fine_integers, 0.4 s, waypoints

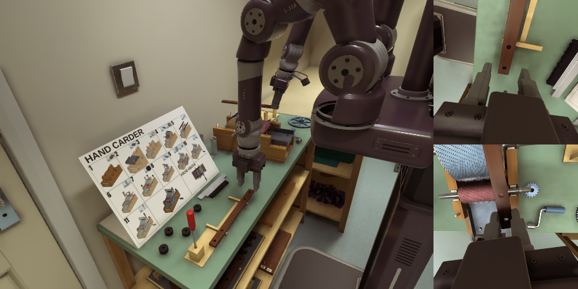R 374 -201 204, 24 5 -97, 19 -98 -1, 20. L 307 170 58, 1 1 -100, 100 6 1, 45. Base. Camera -5 752 581, 52 -70 -48, -82 -56 -7
37409,-20114,20420,-30746,-2954,-3773,1969,30678,16951,5822,21572,22831,118,4497,0,0,0

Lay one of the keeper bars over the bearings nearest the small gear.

37422,-22466,16181,-31068,-1652,-3788,47,30745,16962,5829,21642,22683,0,4497,21,-27,1
